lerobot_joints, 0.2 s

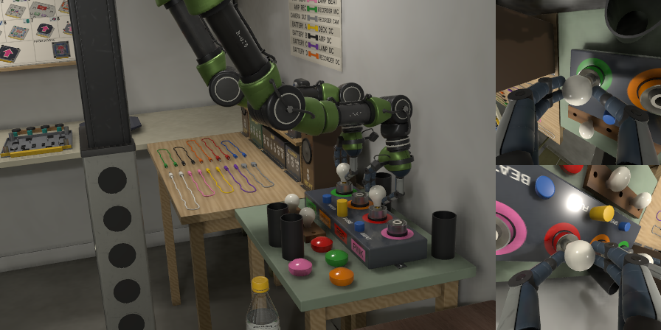R joints -14 22 63 -12 -83 -100, 567 -61 128, -20 43 -88, -36 80 47, 37, tips 0 -27 145, 12 27 146, -12 27 147. L joints -12 18 70 12 -85 100, 566 158 130, 1 47 -88, -2 -88 -47, 38, tips 0 28 145, 12 -27 147, -12 -27 147. Torso joints 815. Base. Camera -149 -1471 713, 24 92 -30, 96 -27 -6
{"right_j1.pos": -13.6, "right_j2.pos": 22.2, "right_j3.pos": 63.3, "right_j4.pos": -11.9, "right_j5.pos": -83.4, "right_j6.pos": -99.7, "right_grip.pos": 29, "right_thumb_x.pos": 0.0, "right_thumb_y.pos": -27.2, "right_thumb_z.pos": 144.9, "right_index_x.pos": 11.5, "right_index_y.pos": 26.7, "right_index_z.pos": 146.4, "right_middle_x.pos": -11.5, "right_middle_y.pos": 27.1, "right_middle_z.pos": 146.6, "left_j1.pos": -12.4, "left_j2.pos": 17.9, "left_j3.pos": 70.0, "left_j4.pos": 11.7, "left_j5.pos": -85.4, "left_j6.pos": 100.2, "left_grip.pos": 30, "left_thumb_x.pos": 0.0, "left_thumb_y.pos": 27.9, "left_thumb_z.pos": 145.1, "left_index_x.pos": 11.5, "left_index_y.pos": -27.2, "left_index_z.pos": 146.7, "left_middle_x.pos": -11.5, "left_middle_y.pos": -27.2, "left_middle_z.pos": 146.6, "t1.pos": 815.3, "forward.pos": 0.0, "left.pos": 0.0, "turn_left.pos": 0.0}

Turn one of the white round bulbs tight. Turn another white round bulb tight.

{"right_j1.pos": -13.8, "right_j2.pos": 18.1, "right_j3.pos": 69.5, "right_j4.pos": -11.4, "right_j5.pos": -91.3, "right_j6.pos": -72.1, "right_grip.pos": 17, "right_thumb_x.pos": 0.0, "right_thumb_y.pos": -20.2, "right_thumb_z.pos": 142.8, "right_index_x.pos": 11.5, "right_index_y.pos": 19.7, "right_index_z.pos": 144.4, "right_middle_x.pos": -11.5, "right_middle_y.pos": 19.1, "right_middle_z.pos": 144.6, "left_j1.pos": -12.2, "left_j2.pos": 13.9, "left_j3.pos": 75.6, "left_j4.pos": 11.4, "left_j5.pos": -92.9, "left_j6.pos": 71.9, "left_grip.pos": 18, "left_thumb_x.pos": 0.0, "left_thumb_y.pos": 20.3, "left_thumb_z.pos": 143.3, "left_index_x.pos": 11.5, "left_index_y.pos": -20.8, "left_index_z.pos": 144.9, "left_middle_x.pos": -11.5, "left_middle_y.pos": -21.2, "left_middle_z.pos": 145.1, "t1.pos": 815.3, "forward.pos": -0.1, "left.pos": 0.0, "turn_left.pos": 0.0}
